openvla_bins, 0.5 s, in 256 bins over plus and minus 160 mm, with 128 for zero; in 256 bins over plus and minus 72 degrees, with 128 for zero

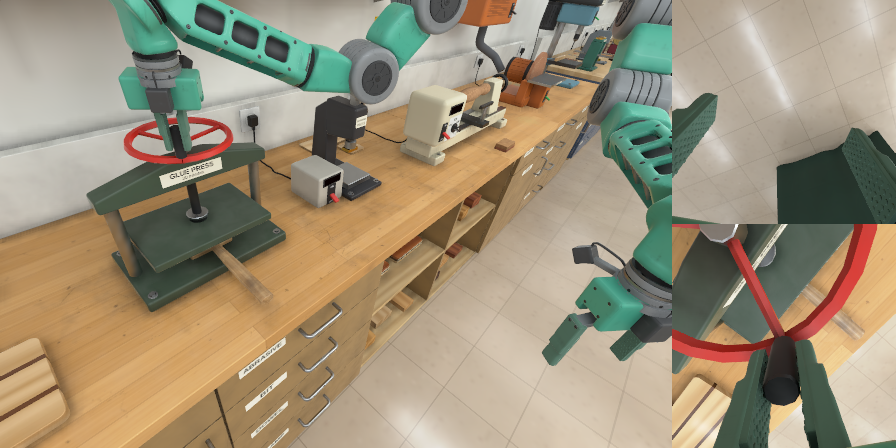R -290 -138 629, -9 72 68, 98 -5 17, 20. L 372 189 500, -7 79 61, 99 -1 13, 104. Base. Camera 1499, 7 -79 -61

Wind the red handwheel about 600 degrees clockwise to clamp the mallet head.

55 112 139 112 198 188 0 128 128 128 128 128 128 255 128 128 128
